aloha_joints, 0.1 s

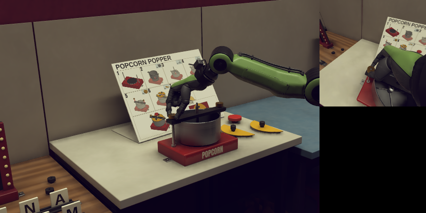R joints 45 15 67 -68 50, 739 -314 146, 34 24 -91, 66 -75 4, 8, tips 14 31 124, 16 63 125, 7 45 63, -10 43 56. Torso joints 752. Base. Camera 696 897 528, 7 -96 -28, -100 -6 -5
[0.783, 0.260, 1.161, -1.182, 0.874, 0.08, 0.014, 0.031, 0.124, 0.016, 0.063, 0.125, 0.007, 0.045, 0.063, -0.010, 0.043, 0.056, 0.752, 0.000, 0.000, 0.000]

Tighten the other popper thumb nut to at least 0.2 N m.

[0.774, 0.266, 1.172, -1.180, 0.891, 0.00, 0.026, 0.075, 0.100, 0.024, 0.021, 0.101, 0.007, 0.045, 0.063, -0.010, 0.042, 0.056, 0.752, 0.000, 0.000, 0.000]
